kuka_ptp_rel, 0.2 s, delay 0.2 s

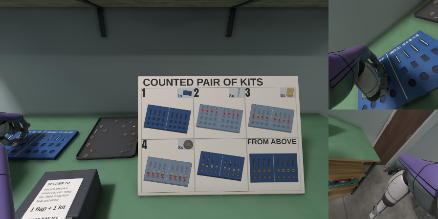R joints -52 63 134 130 106 -79 19, 332 -398 239, 18 0 -98, 98 0 18, 96, tips 15 -12 123, 21 106 124, 4 106 125, -13 107 122. L joints 103 137 -93 90 115 -32 -11, 145 727 31, 3 3 -100, -71 -70 -4, 4, tips 18 -33 106, 19 -59 108, 7 -45 64, -10 -42 57. Torso joints 256. Base. Head 45 27. Camera 194 65 369, 63 63 -45, 71 -71 0

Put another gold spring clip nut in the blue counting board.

L: PTP_REL {A1 0.54, A2 -0.34, A3 -1.19, A4 -0.01, A5 -0.32, A6 0.88, A7 -0.06}
L: GRIP(0.0)
